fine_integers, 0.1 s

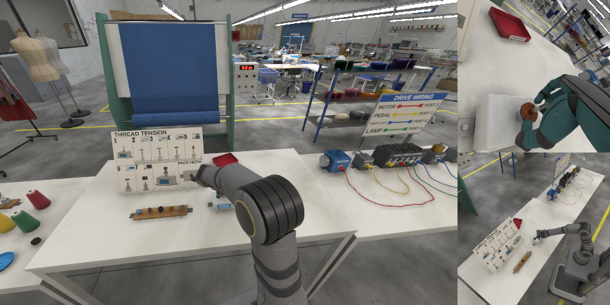R 501 -40 71, 0 0 -100, 55 -84 0, 19, tips 14 18 90, 14 61 91, 5 37 62. Base. Camera 22 126 635, 76 -30 -57, -37 -93 0
50059,-4001,7112,-30112,-8932,-16,1861,1370,1776,9035,1393,6139,9112,539,3655,6244,0,0,0

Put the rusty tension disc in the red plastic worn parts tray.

50060,-3990,7076,-30110,-8933,-14,1400,1370,2176,9035,1393,5789,9112,540,3656,6255,1,-20,0
